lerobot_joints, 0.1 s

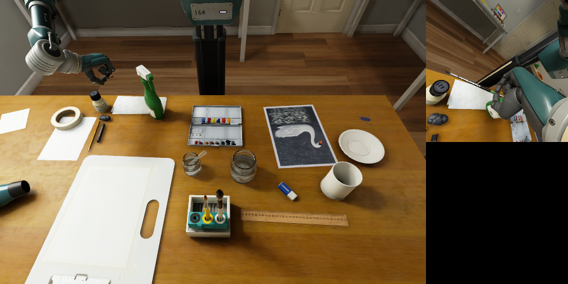R joints 66 94 -84 112 -58 105 37, 227 -362 173, -12 22 -97, -91 36 20, 0, tips 18 37 107, 19 53 108, 7 44 67, -10 42 59, -22 40 54. Torso joints 690. Base. Camera 893 38 685, -60 -3 -80, -1 100 -3
{"j1.pos": 65.9, "j2.pos": 94.0, "j3.pos": -84.3, "j4.pos": 112.1, "j5.pos": -58.4, "j6.pos": 105.2, "j7.pos": 37.5, "grip.pos": 0, "thumb_x.pos": 18.0, "thumb_y.pos": 36.8, "thumb_z.pos": 106.7, "index_x.pos": 18.9, "index_y.pos": 52.9, "index_z.pos": 108.3, "middle_x.pos": 6.8, "middle_y.pos": 43.8, "middle_z.pos": 66.8, "ring_x.pos": -10.1, "ring_y.pos": 41.5, "ring_z.pos": 59.5, "little_x.pos": -21.7, "little_y.pos": 40.2, "little_z.pos": 53.7, "t1.pos": 689.8, "forward.pos": 0.0, "left.pos": 0.0, "turn_left.pos": 0.0}

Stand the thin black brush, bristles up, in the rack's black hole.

{"j1.pos": 67.6, "j2.pos": 88.0, "j3.pos": -81.0, "j4.pos": 104.8, "j5.pos": -50.5, "j6.pos": 106.1, "j7.pos": 39.9, "grip.pos": 0, "thumb_x.pos": 20.0, "thumb_y.pos": 51.8, "thumb_z.pos": 97.7, "index_x.pos": 21.9, "index_y.pos": 39.9, "index_z.pos": 98.3, "middle_x.pos": 6.8, "middle_y.pos": 44.5, "middle_z.pos": 66.1, "ring_x.pos": -10.1, "ring_y.pos": 42.5, "ring_z.pos": 58.5, "little_x.pos": -21.6, "little_y.pos": 41.2, "little_z.pos": 52.7, "t1.pos": 689.8, "forward.pos": 0.0, "left.pos": 0.2, "turn_left.pos": 0.0}
